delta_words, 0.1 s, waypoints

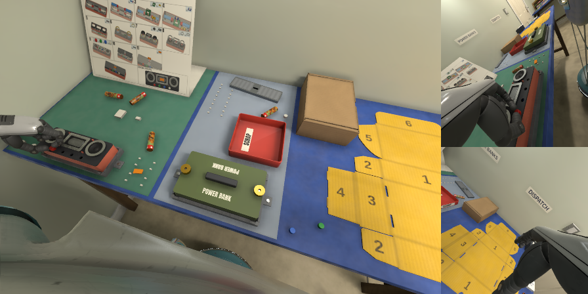R 500 159 3, 0 100 0, 31 0 95, 96, tips 15 -12 123, 21 106 124, 4 106 125. L -456 422 273, 9 100 3, -88 9 -46, 2, tips 18 -34 106, 18 -57 108, 7 -45 64. Base. Head 18 57. Camera 471, 0 84 55, 100 0 0

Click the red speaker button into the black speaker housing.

R left 1 away 1 tipaway 0 L right 1 down 12 near 1 tipaway 0 close 2t503479488i505519486m500500500 B500500500 E498499
